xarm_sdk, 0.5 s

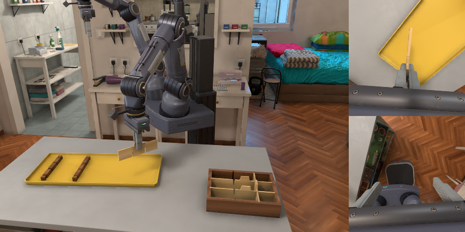R 420 -148 464, 0 0 -100, 0 -100 0, 110. L 350 534 132, 0 0 -100, 22 -98 0, 3. Base. Camera 551 1450 634, -32 -86 -38, -93 36 -2
right.set_servo_cartesian([419.8, -148.4, 464.1, 180.0, 0.1, 0.0])
right.set_gripper_position(850)
left.set_servo_cartesian([350.3, 533.5, 132.0, -179.9, 0.1, 12.5])
left.set_gripper_position(25)
base.move(0.0, 0.0, 0.0)

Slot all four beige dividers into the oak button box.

right.set_servo_cartesian([419.9, -148.5, 464.1, 180.0, 0.1, 0.0])
left.set_servo_cartesian([256.7, 617.9, 132.0, -179.9, 0.3, 28.1])
left.set_gripper_position(2)
